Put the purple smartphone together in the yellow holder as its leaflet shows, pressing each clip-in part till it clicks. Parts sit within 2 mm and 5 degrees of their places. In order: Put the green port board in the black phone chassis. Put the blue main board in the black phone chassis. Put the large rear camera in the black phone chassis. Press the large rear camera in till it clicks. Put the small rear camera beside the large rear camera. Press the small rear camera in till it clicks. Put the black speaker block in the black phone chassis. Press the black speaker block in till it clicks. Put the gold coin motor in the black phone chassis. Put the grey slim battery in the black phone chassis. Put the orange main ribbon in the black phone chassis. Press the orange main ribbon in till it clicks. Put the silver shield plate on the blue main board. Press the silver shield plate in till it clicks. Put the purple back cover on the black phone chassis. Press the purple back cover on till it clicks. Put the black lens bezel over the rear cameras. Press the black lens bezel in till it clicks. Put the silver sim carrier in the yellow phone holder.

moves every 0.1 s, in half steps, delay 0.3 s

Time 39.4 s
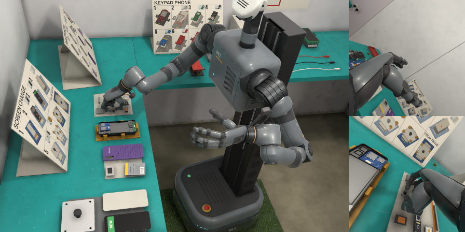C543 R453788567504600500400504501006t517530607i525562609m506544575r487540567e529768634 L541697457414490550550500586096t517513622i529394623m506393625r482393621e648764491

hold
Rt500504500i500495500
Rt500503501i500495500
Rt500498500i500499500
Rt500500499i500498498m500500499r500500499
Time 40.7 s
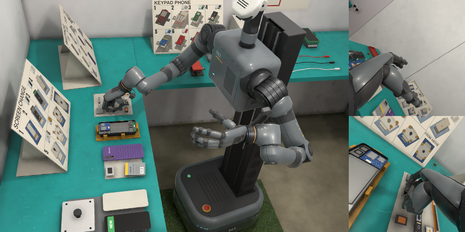C543 R453789567504600500400504501001t517533607i525556609m506544571r487540563e529768634 L541697457414490550550500586096t517513622i529394623m506393625r482393621e648764491

R500490500m500500497r500501498
R497476492e482492495
R495462479
R493462456
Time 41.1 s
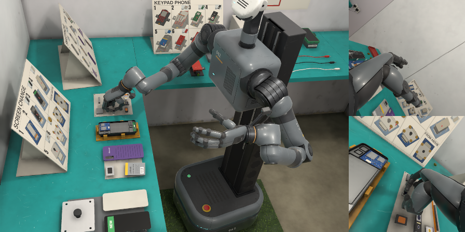C543 R453788567504600500400504501001t517533607i525556609m506544567r487540559e529768634 L541697457414490550550500586096t517513622i529394624m506393625r482393621e648764491

R487472428502500501500
R482484411
R480494402501500503500
R481502405
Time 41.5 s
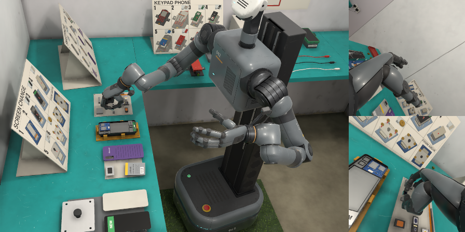C543 R452781562504600500400504500001t517533607i525556609m506544565r487541558e524766630 L541697458414490550550500586096t517513622i529394623m506393625r482393621e648764491

R483508413
R487512428498500504500
R489514443
R492514462 L499502502
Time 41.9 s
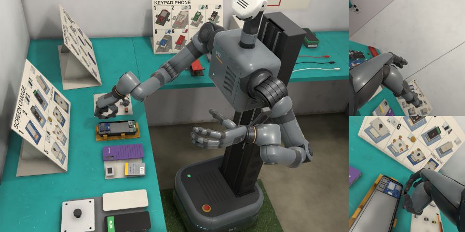C543 R447779542503600501400503501001t517533607i525556609m506544565r487541558e515763613 L541697457414490550550500587096t517513622i529394624m506393625r482393621e648764491

R495514479
R498510490 L502502501
R499506497e495496502
hold
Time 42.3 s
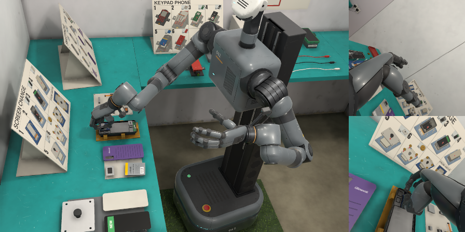C543 R445781529501600501400501501001t517533607i525556609m506544565r487541558e513760603 L541697457414490550550500587096t517513622i529394623m506393625r482393621e648764491

hold
hold
hold
hold
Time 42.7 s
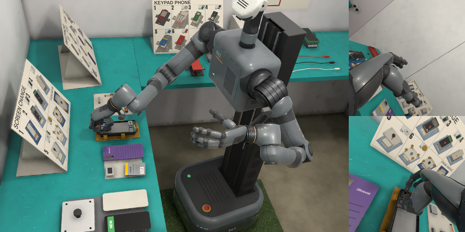C543 R445783527501600501400501501001t517533607i525556609m506544565r487541558e512759603 L541697457414490550550500586096t517513622i529394623m506393625r482393621e648764491

hold
R503506499
R503510499
R501510498502502501500
R500508500
R500506500500500500500
hold
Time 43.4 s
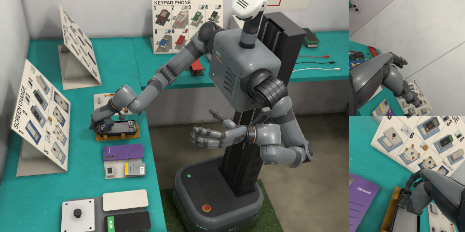C543 R445784527501600501400501501001t517533607i525556609m506544565r487541558e513760603 L541697457414490550550500586096t517513622i529394624m506393625r482393621e648764491

hold
Rt500502500i500498499
Rt500499500i500499500
Ri500501500
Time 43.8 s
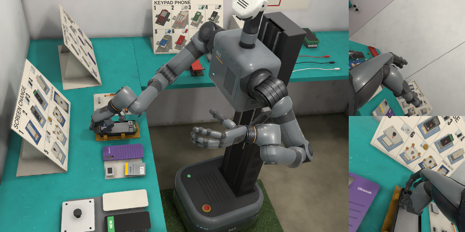C543 R445784527501600501400501501001t517533607i525556609m506544565r487541558e513760603 L541697457414490550550500586096t517513622i529394624m506393625r482393621e648764491

Rt500498500i500502500
Rt500498500i500503500
Rt500499500
Rt500501500i500503501
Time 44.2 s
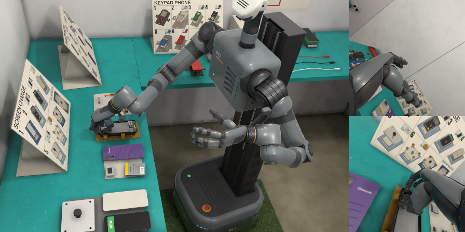C543 R445784527501600501400501501001t517532608i525556609m506544565r487541558e513760603 L541697457414490550550500586096t517513622i529394623m506393625r482393621e648764491

Rt500501500
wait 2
R502496501
R508492502499500497500
R516496504498500495500i500502500m500500502r500499502
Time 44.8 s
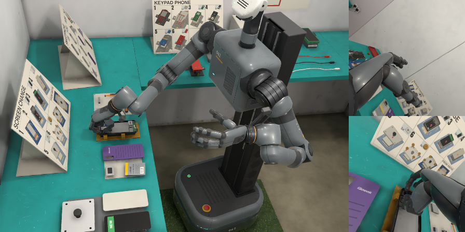C543 R445784527501600501400501501003t517532608i525559609m506544565r487541558e513760603 L541697457414490550550500586096t517513622i529394624m506393625r482393621e648764491

R522504505498500495500i500501500m500500506r500499505
R516512504m500500506r500499506
R505518503m500500506r500500506
R500522500m500500504
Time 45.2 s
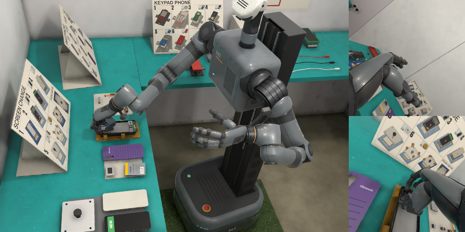C543 R447783528503600500400503501004t517532608i525560609m506544566r487541559e513760603 L541697457414490550550500586096t517513622i529394624m506393625r482393621e648764491

R502528501
R502530501
R502530501502500496500
R504530500
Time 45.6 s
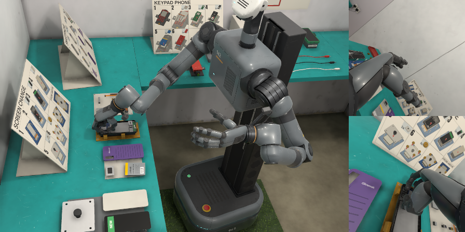C543 R448784528503600499400503501003t517532608i525560607m506544573r487540566e515761604 L541697458414490550550500586096t517513622i529394624m506393625r482393621e648764491

Ri500502504
hold
Ri500502505
Ri500502506
Ri500503506
Ri500503506
Ri500504506
R504530502
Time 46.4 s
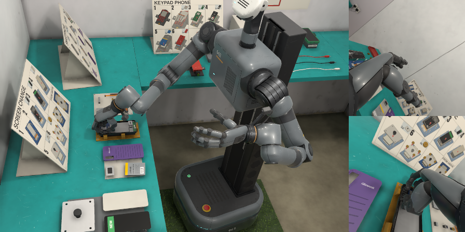C543 R448785528502600498400502502003t517532607i525559607m506544574r487541566e515762604 L541697458414490550550500586096t517513622i529394624m506393625r482393621e648764491

R504520502i500505506
R505506503i500505506
R505492512500500500500i500505506
R503478526495500509500i500504504
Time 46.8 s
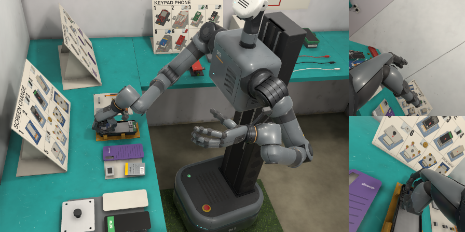C543 R448784528502600498400502502003t517532607i525559608m506544574r487541566e515762604 L541697458414490550550500586096t517513622i529394624m506393625r482393621e648764491

R502476550489500521500i500504503 L499502502
R506484568486500529500i500499498e531522590
R509492581484500532500i500498497e543520605
R508494587485500530500i500497496m500500501e551516607 L499502502
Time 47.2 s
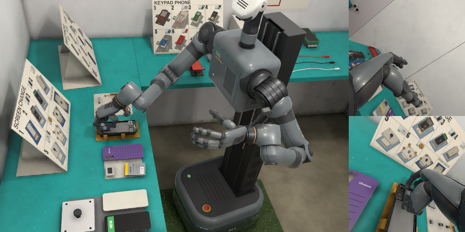C543 R449781531497600496400498501005t517532607i525564614m506544574r487541566e516763607 L541697457414490550550500586096t517513622i529394624m506393625r482393621e648764491

R506498595i500497496e549506599
R505502601500500500500r500500501e538494584
R500506594508500484500 L501502498
R498512580513500473500
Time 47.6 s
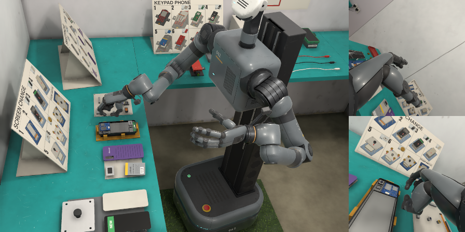C543 R450778549476596486403476503005t517532607i525562611m506544574r487541566e525767628 L541697458414490550550500586096t517513622i529394624m506393625r482393621e648764491

R498512566516500468500
R498514557515500470500
R498520544513500475500
R497528532509500482500
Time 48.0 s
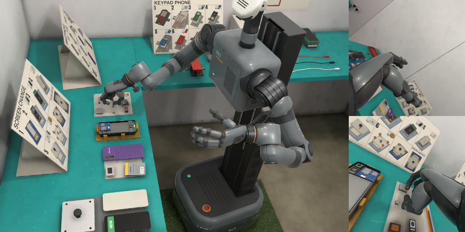C543 R450779569489599491401489502004t517532607i525561609m506544575r487541567e530765642 L541697458414490550550500586096t517513622i529394624m506393625r482393621e648764490

R498526517505500491500
R499522506
R500514500
hold
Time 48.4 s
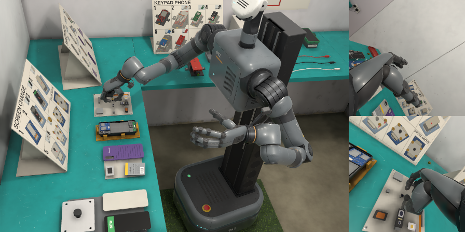C543 R451784578506600499400506501004t517532607i525561609m506544575r487541567e528763643 L541697457414490550550500586096t517513622i529394623m506393625r482393621e648764490

hold
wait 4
R500508500
R500516500
R500518500501502498500
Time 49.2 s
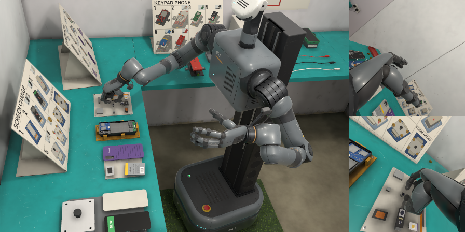C543 R451786578506600500400506501004t517532607i525561609m506544575r487541567e529763644 L541697457414490550550500586096t517513622i529394624m506393625r482393621e648764490

R500514500
R500508500500500500500
hold
hold
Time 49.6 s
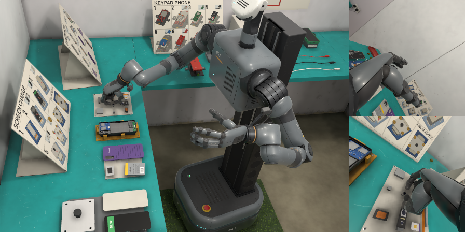C543 R451788578507600500400507502004t517532607i525561609m506544575r487541567e529764644 L541697457414490550550500586096t517513622i529394624m506393625r482393621e648764490

Rt500502500i500497500
Rt500504500i500495500
hold
Rt500504500i500495500
Rt500503500i500495500
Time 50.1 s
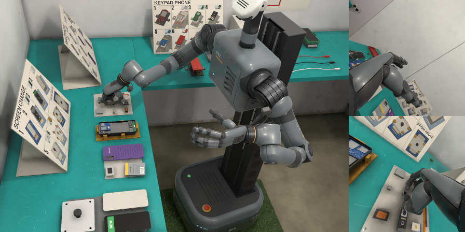C543 R451789578506600500400506502002t517533608i525559609m506544575r487541567e529764644 L541697457414490550550500586096t517513622i529394623m506393625r482393621e648764490

Rt500499500i500499500
Rt501502498i500498498m500500499r500500498
Rt501503497i500497497m500500497r500500497
Rt501505498i500496498
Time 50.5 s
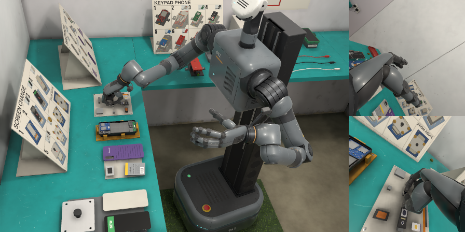C543 R451788578506600500400506502000t517535608i525555610m506544575r487541567e529764644 L541697457414490550550500586096t517513622i529394624m506393625r482393621e648764490

Rm500500497r500500497
Rm500500497r500500497
Rm500500497
Rm500500497r500500497
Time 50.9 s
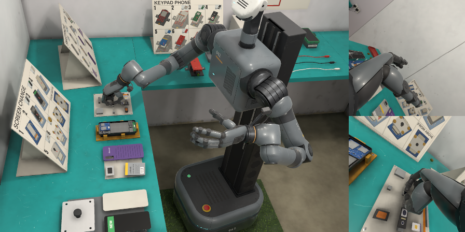C543 R451789578506600500400506502000t517535608i525555609m506544572r487541564e529764644 L541697457414490550550500586096t517513622i529394624m506393625r482393621e648764490

hold
R500496500m500500497r500500497
R501486498
R499470488e480490495
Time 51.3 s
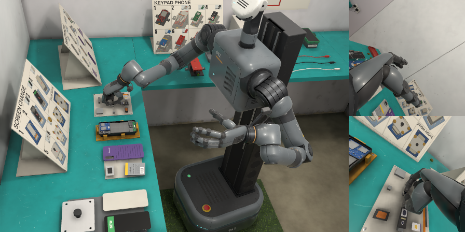C543 R451789578506600500400506502000t517535608i525555609m506544569r487541561e529764644 L541697457414490550550500586096t517513622i529394624m506393625r482393621e648764490

R500460473m500501498r500501499
R498464445499498502500
R498476419501496503500
R497486404501494503500
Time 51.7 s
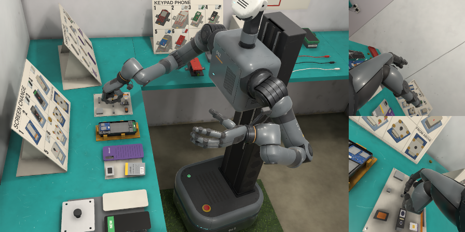C543 R451784576506600500400506502000t517535608i525555609m506544566r487541558e528763643 L541697457414490550550500586096t517513622i529394623m506393625r482393621e648764490

R499494401500494504500
R499500401498496504500
R499504403498496504500
R499510408498494504500e475488438
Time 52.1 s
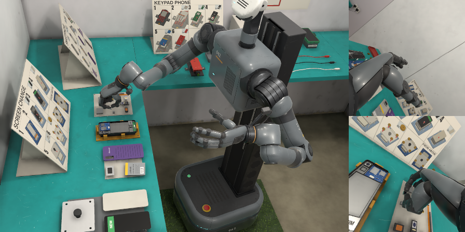C543 R450779558505600500400505499000t517535608i525555609m506545565r487542558e519762632 L541697457414490550550500587096t517513622i529394623m506393625r482393621e648764491

R499512419e478486446
R499514435499498502500
R500514451499498502500
R499514470499498502500
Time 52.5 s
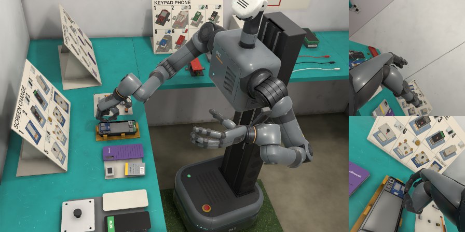C543 R450780538502600500400502495000t517535608i525555609m506545565r487542558e513761617 L541697457414490550550500587096t517513622i529394624m506393625r482393621e648764491

R500512487499498502500
hold
hold
hold
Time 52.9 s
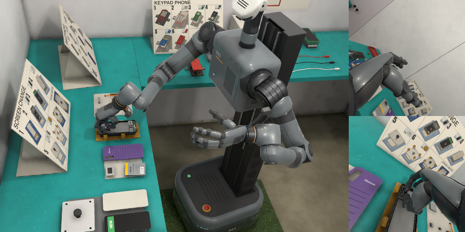C543 R450782528501600500400501494000t517535608i525555609m506545565r487542558e511759609 L541697457414490550550500586096t517513622i529394623m506393625r482393621e648764490

hold
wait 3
R500506500
R500510500499500502500
R500512500
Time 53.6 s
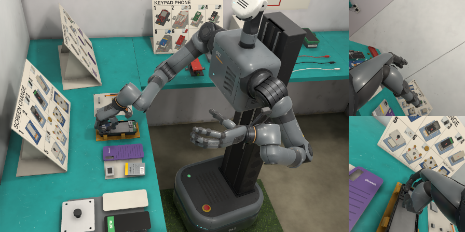C543 R450783528501600500400501494000t517535608i525555609m506545565r487542558e512759609 L541697457414490550550500586096t517513622i529394623m506393625r482393621e648764490

R500508500
hold
R500504500
hold
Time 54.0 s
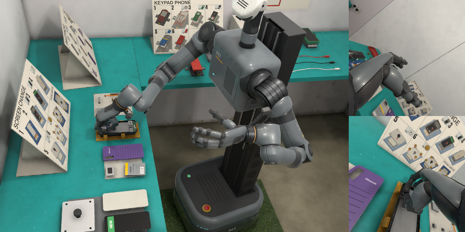C543 R450784528500600499400500494000t517535608i525555609m506545565r487542558e512760609 L541697457414490550550500586096t517513622i529394623m506393625r482393621e648764490

hold
Rt500502499i500498499
Rt500499500i500499500
Ri500501500
Rt500498500i500502500
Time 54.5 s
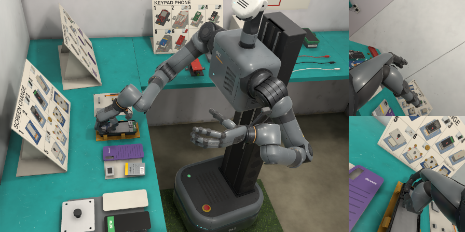C543 R450784528500600499400500494000t517535608i525555609m506545565r487542558e512760609 L541697457414490550550500586096t517513622i529394623m506393625r482393621e648764490

Rt500497500i500503500
Rt500496500i500504500
Rt500498500i500505501
Ri500505501
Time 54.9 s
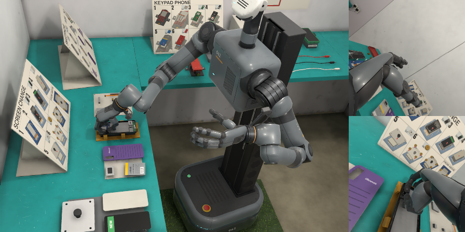C543 R450784528500600499400500494000t517534608i525555609m506545565r487542558e512760609 L541697457414490550550500586096t517513622i529394623m506393625r482393621e648764490

R498502499
R498502499i500504501
Ri500503501 L500504500
hold
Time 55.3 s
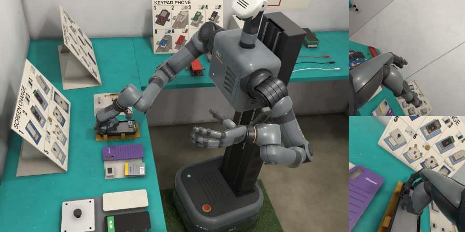C543 R450784528500600499400500494004t517531608i525558608m506545565r487542558e512760609 L541697457414490550550500586096t517513622i529394623m506393625r482393621e648764490

Ri500502502
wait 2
R502498501
R506492501501500498500i500501501
R514496503501500494500m500500502r500500501
